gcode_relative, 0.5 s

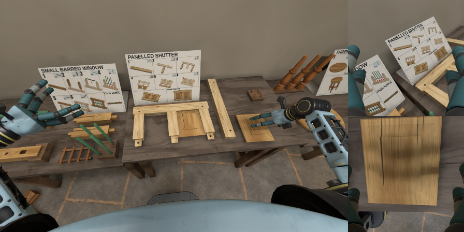R 434 -512 90, 31 7 -95, -3 -100 -9, 112, tips 19 -74 127, 19 73 127, -19 73 127, -19 -74 127. L 436 315 361, 80 -60 -7, -60 -76 -25, 112, tips 19 66 131, 19 -66 131, -19 -66 131, -19 66 131. Base. Camera 123 -8 676, 56 -6 -83, -10 -100 0

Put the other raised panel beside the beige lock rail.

T1 G91 G1 X3.1 Y-0.8 Z-27.8 A1.9 B11.5 C1.6 S111.7
T2 G91 G1 X0.3 Y-0.1 Z-0.1
